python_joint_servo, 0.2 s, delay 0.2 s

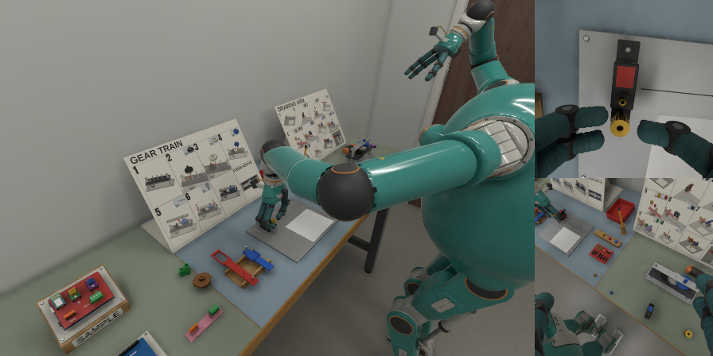R joints 65 91 13 136 -57 90 -48, 287 -199 406, 45 44 -78, 61 -79 -9, 126, tips 0 -75 146, 12 74 147, -12 74 147. L joints 59 82 -54 100 -93 80 -55, 444 399 47, -1 0 -100, 6 -100 0, 25, tips 0 20 129, 12 -21 130, -12 -24 131. Torso joints 467. Base. Camera 30 897 589, 57 -64 -51, -76 -65 -2
right.servo_j([1.138, 1.590, 0.222, 2.382, -0.987, 1.569, -0.837])
right.gripper.move(0.126)
right.move_thumb(0.000, -0.075, 0.146)
right.move_index(0.012, 0.074, 0.147)
right.move_middle(-0.012, 0.074, 0.147)
left.servo_j([1.028, 1.437, -0.946, 1.754, -1.618, 1.401, -0.952])
left.gripper.move(0.025)
left.move_thumb(0.000, 0.020, 0.129)
left.move_index(0.012, -0.021, 0.130)
left.move_middle(-0.012, -0.024, 0.131)
torso.move(0.467)
base.move(0.000, 0.000, 0.000)

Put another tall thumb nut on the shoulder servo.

right.servo_j([1.137, 1.590, 0.224, 2.382, -0.987, 1.570, -0.837])
left.servo_j([1.028, 1.449, -0.939, 1.773, -1.617, 1.395, -0.921])
left.gripper.move(0.022)
left.move_thumb(0.000, 0.021, 0.129)
left.move_index(0.012, -0.020, 0.130)
left.move_middle(-0.012, -0.020, 0.131)
